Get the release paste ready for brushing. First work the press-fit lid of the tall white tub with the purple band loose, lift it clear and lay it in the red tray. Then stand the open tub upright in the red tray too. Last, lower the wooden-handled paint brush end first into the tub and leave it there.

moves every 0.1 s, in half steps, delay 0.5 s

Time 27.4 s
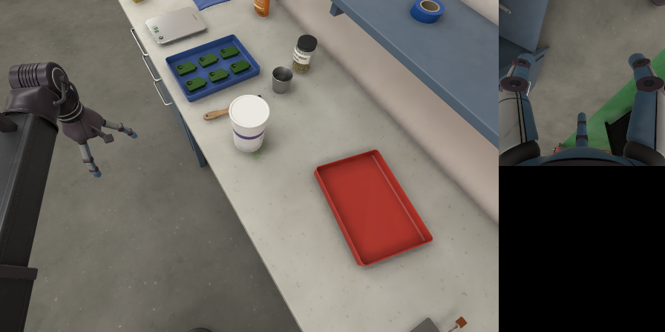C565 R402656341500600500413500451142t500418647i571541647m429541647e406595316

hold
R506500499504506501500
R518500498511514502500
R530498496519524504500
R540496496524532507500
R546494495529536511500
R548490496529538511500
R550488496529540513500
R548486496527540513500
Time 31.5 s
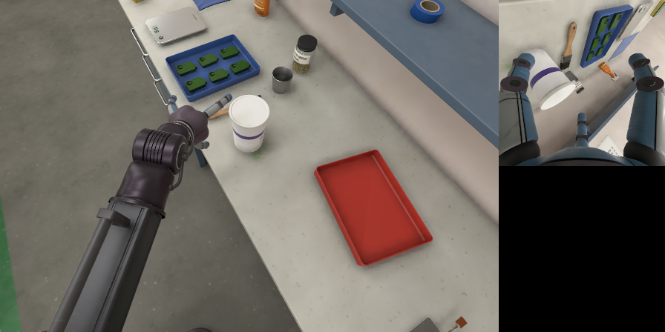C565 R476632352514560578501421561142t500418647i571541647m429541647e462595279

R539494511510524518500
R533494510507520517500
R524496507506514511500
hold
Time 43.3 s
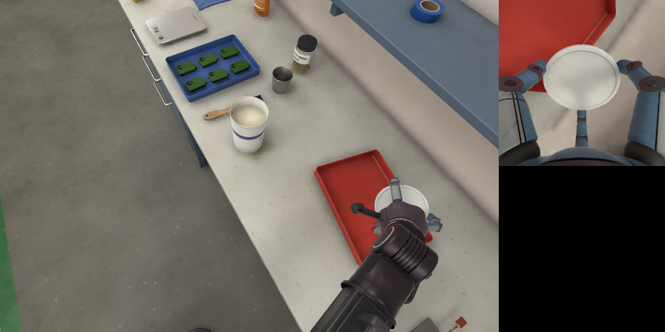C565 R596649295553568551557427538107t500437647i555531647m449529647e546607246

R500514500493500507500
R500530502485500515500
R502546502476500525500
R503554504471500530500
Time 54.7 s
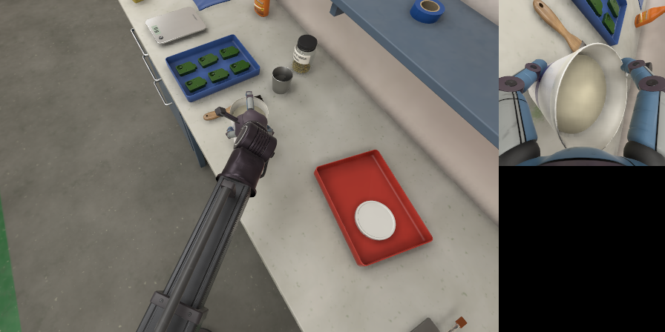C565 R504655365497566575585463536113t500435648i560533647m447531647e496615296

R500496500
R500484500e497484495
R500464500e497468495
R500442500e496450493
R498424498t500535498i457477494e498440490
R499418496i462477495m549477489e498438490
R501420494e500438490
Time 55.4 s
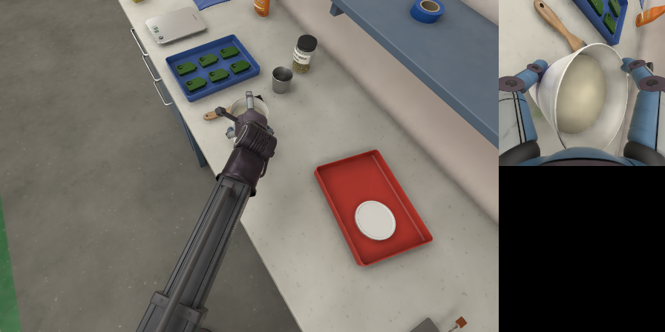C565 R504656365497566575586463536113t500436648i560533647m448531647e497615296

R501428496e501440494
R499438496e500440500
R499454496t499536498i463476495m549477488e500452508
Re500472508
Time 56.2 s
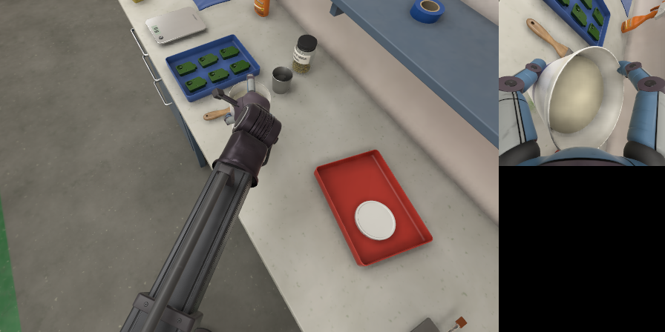C565 R504637365497564576585462536111t500433648i554532647m444527647e496599295

R522498485498506500500
R545498472498512500500
R578500454498522500500t499536498m547476488
R598500441498526500500t499536498i463475495m547475488
R611502433498530498500t499536498
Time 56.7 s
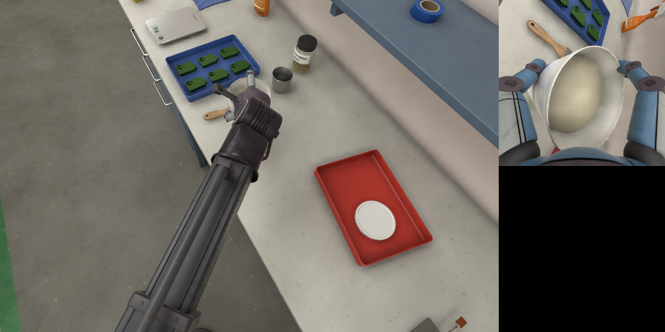C565 R504635365497565576585462536111t500433648i554531647m445527647e496595295

R618502429498532498500t498536498
R620502429498534500500t498536498i464475495
R622502428498534500500t498537498
R623502430498534500500t498537498m548475488
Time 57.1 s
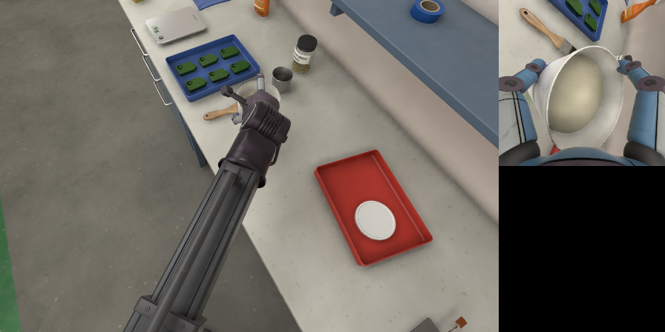C565 R512635361502566575588463530111t500433648i554530647m445527647e499594293

R623502430498534500500t498537498
R623502430498534500500t498537498i465476496
R621502431498534500500t498537497m548474487
R617502432498534500500t498537497i465476496
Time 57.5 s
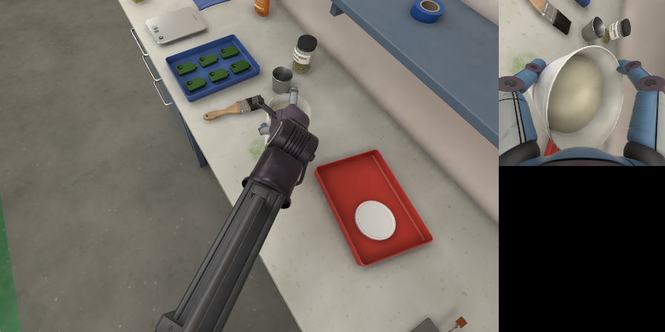C565 R531636351515567573592463515111t500433648i555530647m445527647e509594285

R607502436498530500500t498537497
R597502444498528500500t498537498i466477496
R584500450498524500500t498537498
R569500460498520500500t498538498
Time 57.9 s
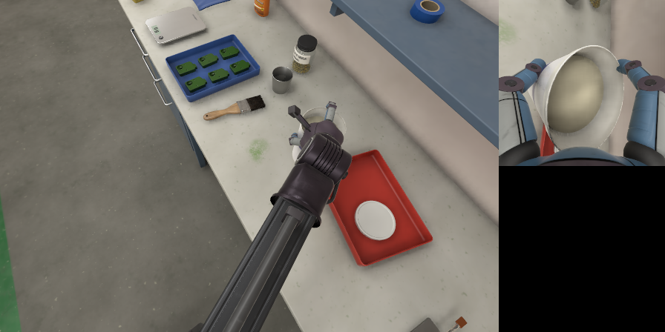C565 R552636340528568568593463498111t500433648i555530647m445528647e520594278

R556500466500516500500t498538498i467477497
R536500476t498538497m548473486
R518500486500506500500t498538497
Rt498538497
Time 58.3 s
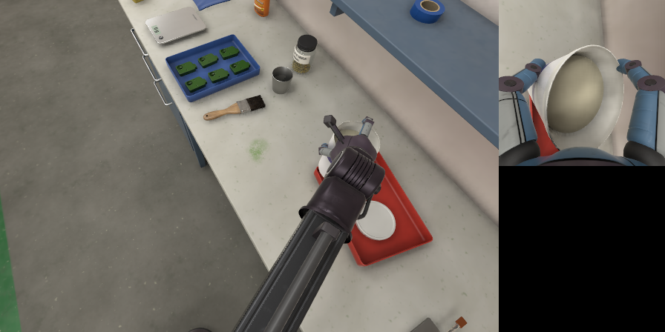C565 R570636330539568562591464482111t500433647i555529647m445527647e530594272

Rt498538498i467478497
R497498496t498537498
Rt498537498i468478497
Rt498538498m548472486
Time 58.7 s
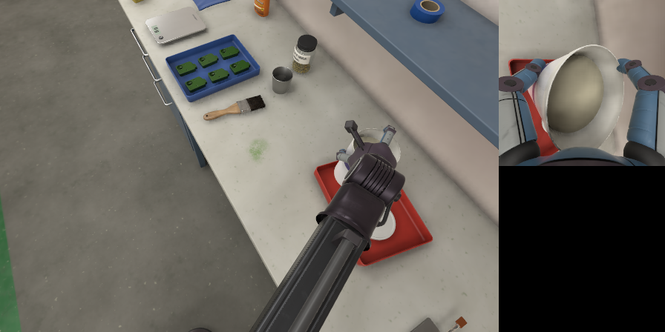C565 R580637325544568558590464475111t500433647i556529647m446528647e537595270

Rt498538497
R495498497t498537498
Rt498537498i469479498
Rt498537498m549472485
Rt498537498
Rt498537498m548471485
Rt498537498i469480498
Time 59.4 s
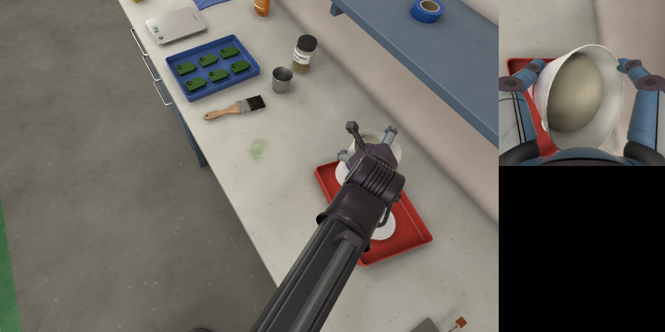C565 R580637325545568558589463474111t500433647i556529647m446527647e537595270

Rt498537498
R497504496t498537498e500508498
R497516496t498537498m548470485e500522498
R497536496t498537498e502534500
R497554496t498536498e502550502
R500564498t498536498i469481498m547470485e503558504
R500566498t498537498e503560504
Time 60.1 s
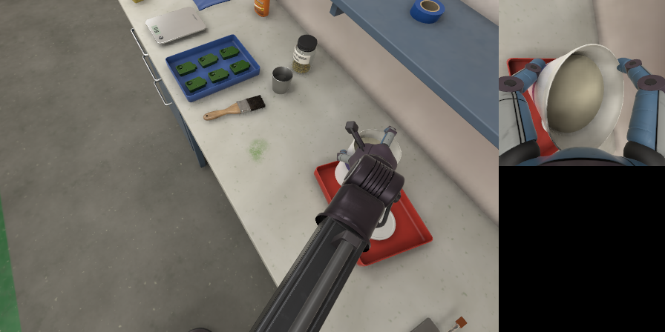C565 R579637325545568558589463474111t500433647i557529647m446528647e536595270

R500564498t498537498e502560502
R497554496t498537498e497560496
R497536496t498537498i470481498e497546495
Rt498537498m547470485e500526498
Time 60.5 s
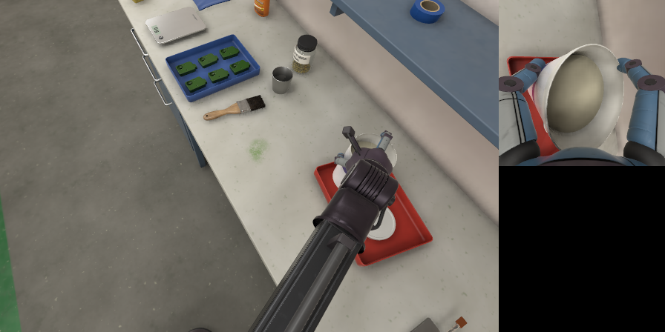C565 R579642325545568558589463474111t500432647i556529647m446527647e536599270

Rt498537498
Rt498537498m546470485
R498500498t498537498
Rt498537498m546469485
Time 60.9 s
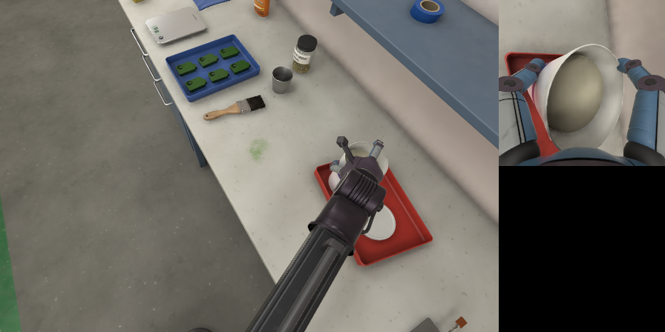C565 R580653325545568558589463474111t500432647i556529647m446527647e536611270

Rt498537498
R500504500t499524501i480488501m531479495
Rt499506501i495497501m508495500
Rt500499500i501500500m499500500
Rt500499500m499500500
Rt500498500i500500501m498500501
Rt500498500i501501501
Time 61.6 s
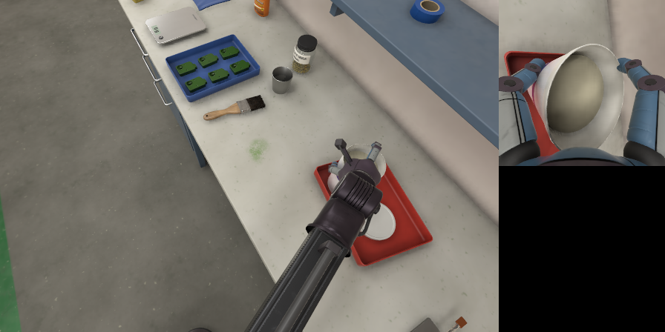C565 R579654325545568558589463474111t500432647i556529647m446527647e536612270

Rt500494499i504504500m493504500
Rt500491499i510509499m490508499
Rt500490500i511509499m487511499
Ri507506499
Rt500497500
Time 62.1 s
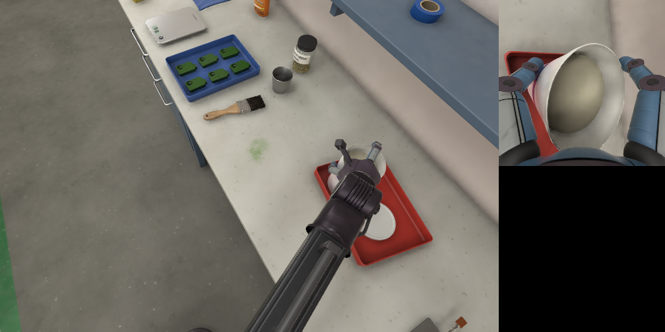C565 R579654325545568558589464474119t500429647i560531647m443529648e537612270

hold
Ri500501500m500501500
hold
hold
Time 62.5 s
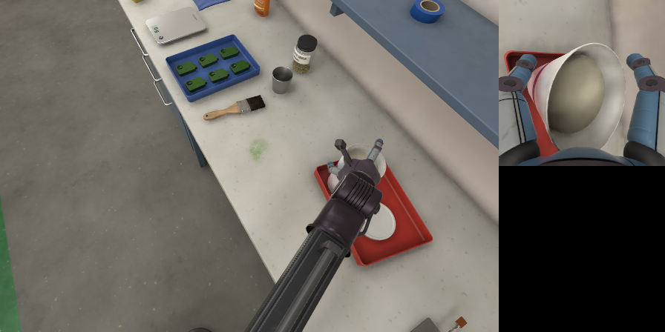C565 R579654325545568558589464474142t500419647i571540646m431538647e537612270

hold
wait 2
R494496493502500500500
R478486472507500494500
R460474451512500489500
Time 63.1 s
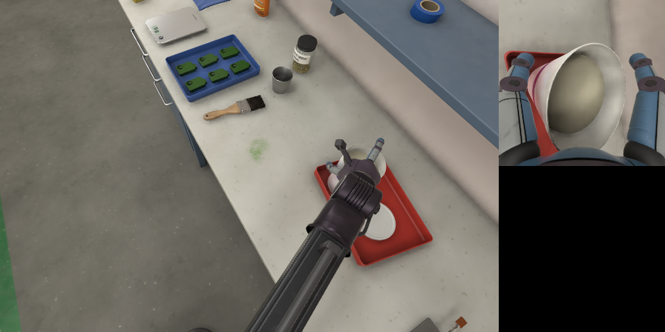C565 R579654325545568558589464474142t500417646i571541646m429541647e537612270

R445464431518500486500
R440460424519500484500
R443462428520500486500
R451466438516500487500
R470478461
hold
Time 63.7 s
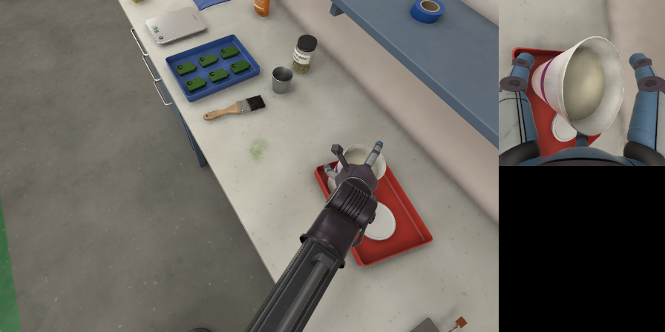C565 R576652320547564560588462473142t500417646i571541646m429541647e533612265

R497496495
hold
hold
hold
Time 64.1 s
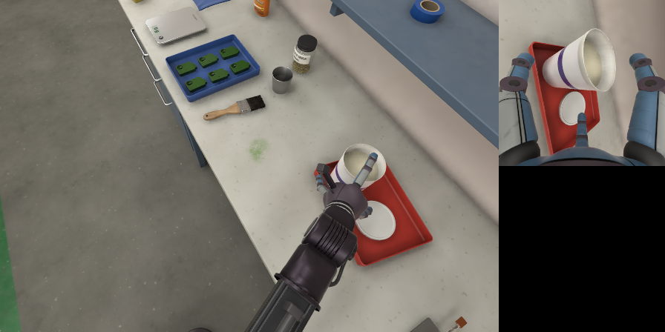C565 R567645308552554567585458468142t500417646i571541646m429541647e520612248

R476504523503502505500t500502500i498499500m501499500
R450506547504502511500t500508500i493496500m506496500
R423508575507504517500t500513500i489494500m510494500
R412508589508506519500t500512500i489494500m510495500
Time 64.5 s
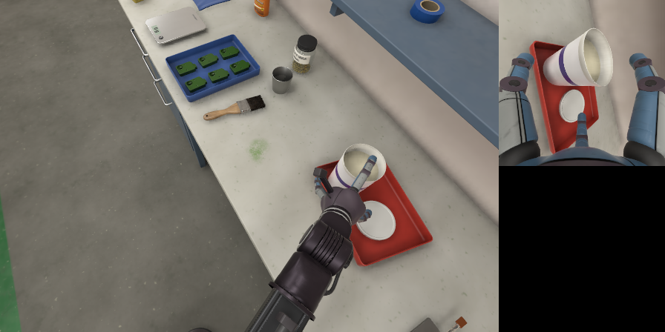C565 R566645308552553567585457468142t500417646i571541646m429541647e519612247

R408508602508506521500t500509500i490494500m509495499
R410508608508508519500t500506500i490494500m509495500
R415510615506510519500t500504500i489494500m509494500
R418510619505512515500t500505500i490494500m510494500
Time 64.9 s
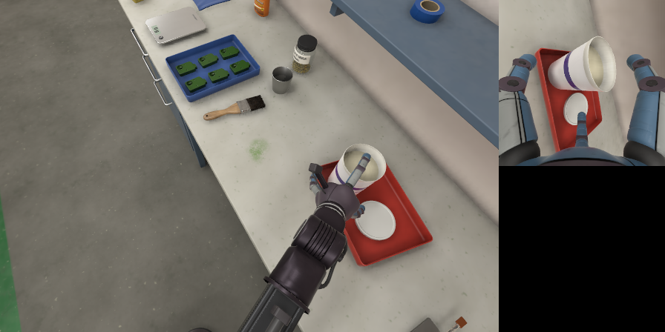C565 R562645312551554567586461467138t500423647i566538647m433539647e517612249

R422510622503514514500t500506500i490494500m510494500
R423510624500516510500t500508500i496497500m510494500
R425508625497518507500t500509500i496497500m504498500
R425510625496520503500t500509500i497498500m504498500
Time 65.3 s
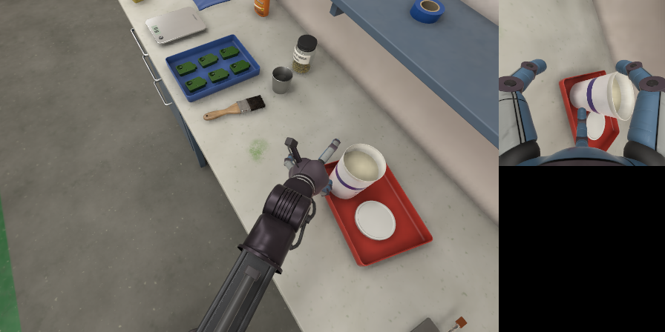C565 R545647330547556568588473461108t500436647i552530647m446531647e504612267

R423508626494524499500t500509500
R421508624491526498500t500501500i494497500m507496499
R419504624489528494500t500512498i481489496m520489496
R421502622486530493500t500502500i497499500m502499500
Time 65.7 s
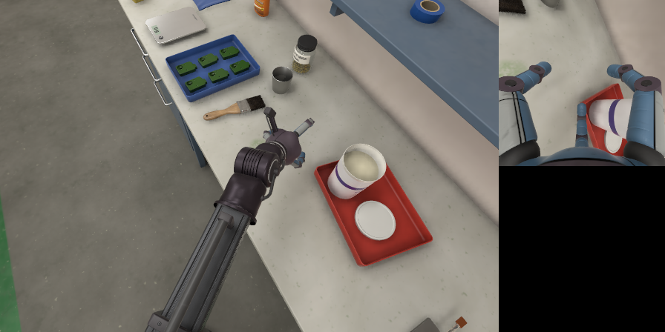C565 R534648347548559565586479454089t500443647i544525647m456525647e496612282

R424498617486530491500i505503501m495503501
R426496609485528489500
R434494597487526488500
R442492585487524488500i502501500
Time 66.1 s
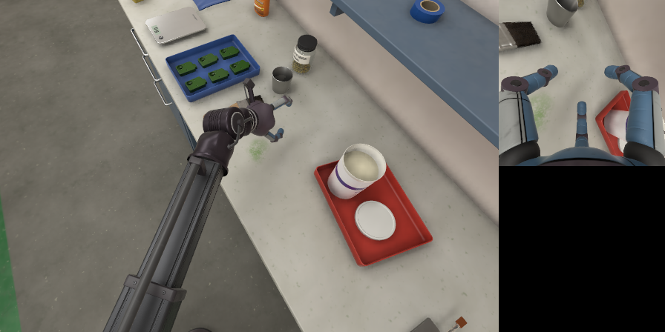C565 R522650367556561556580477444077t500451647i539522647m461522646e482612306

R451492571490520490500
R461492559492516491500
R473494538
R487496519497504496500
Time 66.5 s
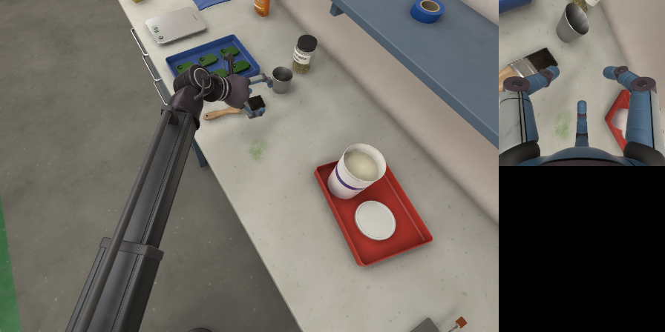C565 R510650385568561541568468434076t500453647i540523647m461523647e466612332

hold
hold
hold
hold
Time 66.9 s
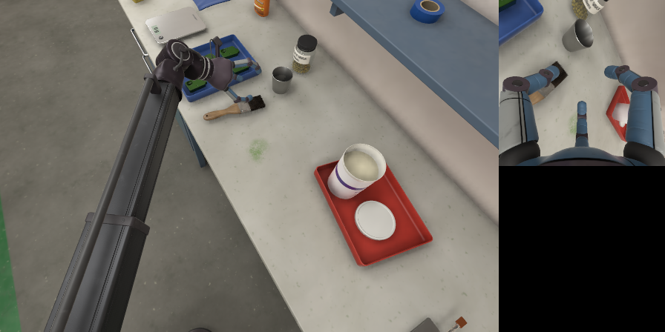C565 R502648397575559529558460429077t500453647i541523647m460523647e453612354

hold
hold
R502498502
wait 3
R500500500
hold
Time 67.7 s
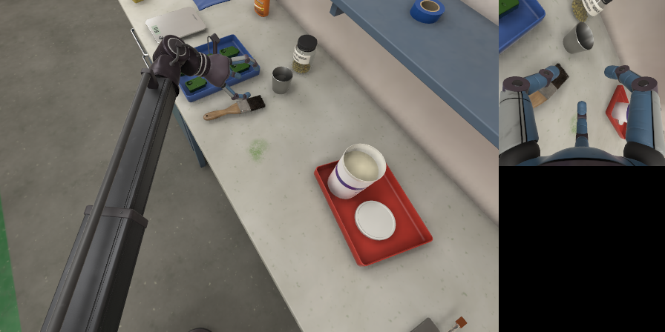C565 R501648398576559528558460429077t500453647i541523647m460523647e452612355

hold
R500508500e498508502
R500522500e498522502
R500540500e500538502
R500558500e503550504
R500570500e503558504
R500570500e503560504
R500568500e501560504
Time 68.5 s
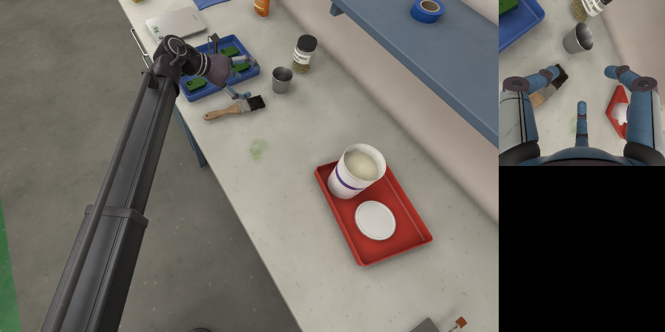C565 R502648398576559528558460429077t500453647i541523647m460523647e452612356

R500566500e500560502
R500568500e500560502
R500566500e500560502
R500558500e498560500
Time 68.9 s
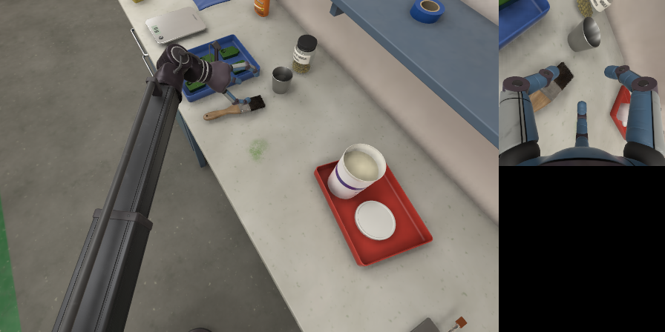C565 R502656398575559528558460429077t500453647i541523647m460523647e453619356

R500544500e494552499
hold
hold
hold
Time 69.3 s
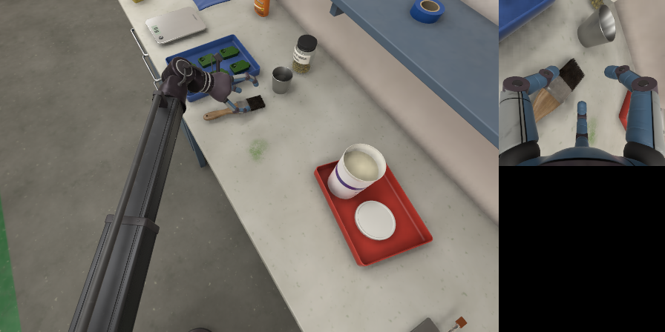C565 R501668398575560528558460429077t500453647i541523647m460523647e453632356

hold
Rt500504500i497498500m503498500
Rt500510500i492495500m508495500
Rt500512500i490494500m510494500
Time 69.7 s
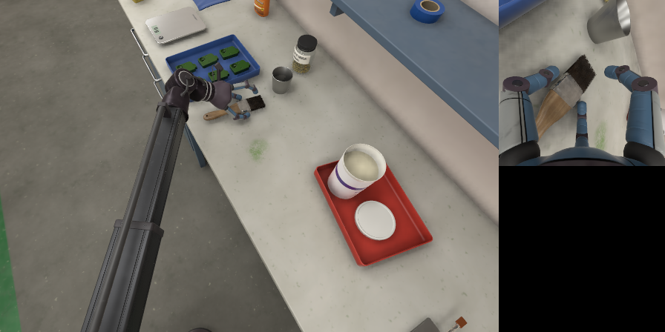C565 R501674398576559528558460429077t500453647i541523647m460523647e452638356

Rt500511500i490494500m510494500
Rt500504499i494497499m505497499
Rt500506498i492496497m509494497
Rt500510496i489494495m514491494
Ri490494496m513491495
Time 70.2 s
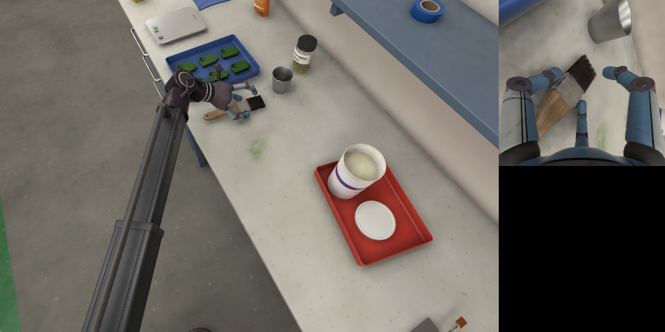C565 R502674398576559528558460429066t500460647i536521647m464521647e452638356

Rt500513497i492495498m512488496
hold
Rm509486497
Rm509485496
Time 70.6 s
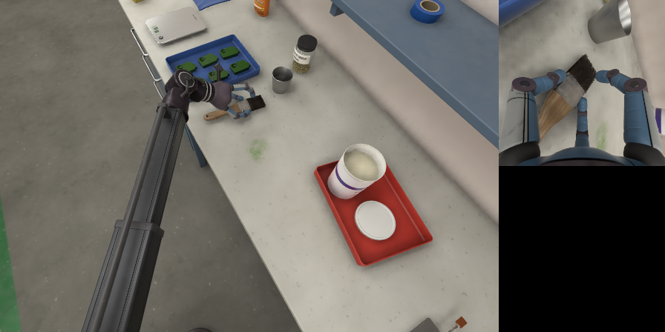C565 R502674398576559528558460429052t500464647i527515645m470519646e452638356

Rt500511497i501501500m508485496
Rt500510498i502501501m507485497
Rt500509498i503502501m506486497
Rm506487497
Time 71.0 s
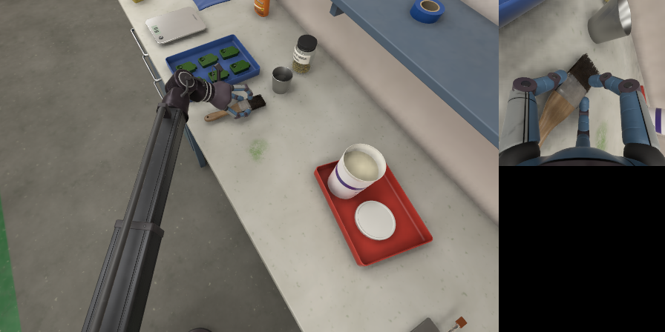C565 R502674398576559528558460429043t500466646i517510642m473521646e452638356

Rt500509497i503502501m506488497
hold
Rt500510497i501500500m507488497
Rt500512497i497498499m511487496
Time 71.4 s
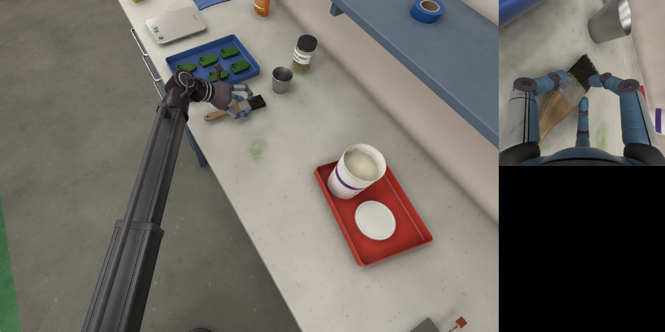C565 R502674398576559528558460429045t500465647i518511643m471519647e453638356

Rt500513496i496497498m512486495
R500500492500496500500
R498500480500488500500i498499499
R500500467500480500500t500512497
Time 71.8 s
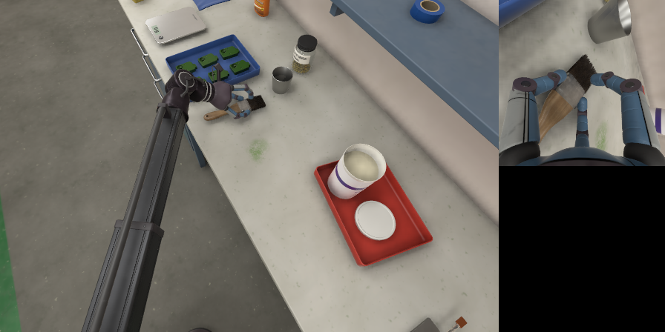C565 R502674398576559528558460429047t500465647i521512644m470519647e452638356

R500498459500474500500
R502500457500474500500
R500500459500474500500t500511497i501501501m510486496
R499500465500476500500
R498500470502480500500i502501501m509486496
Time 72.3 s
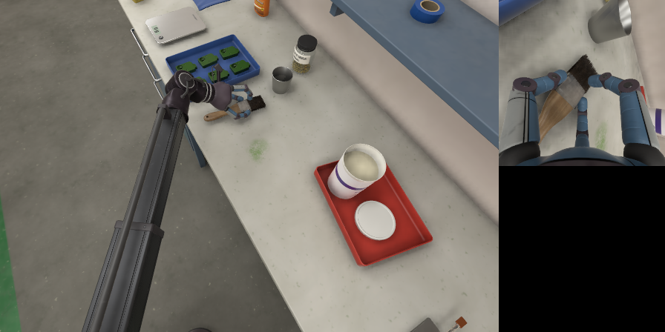C565 R501675397575559530559460430044t500466647i517510642m470519647e453638354

R500500480502486500500t500510497m509487496
R500500488m508487496
Rm509487496
Rt500512497i499500500m510486496
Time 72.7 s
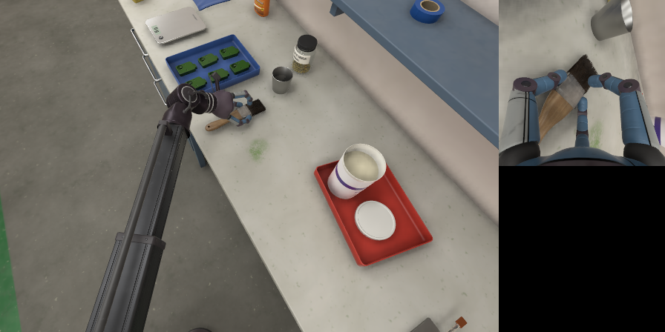C565 R502674391570559540568459439044t500465647i517510642m470519647e455638341

Rt500513496i498499499m511485495
Rt500512496
Rt500508498i499500500m508492497
Rt500502500i501500501m502498500
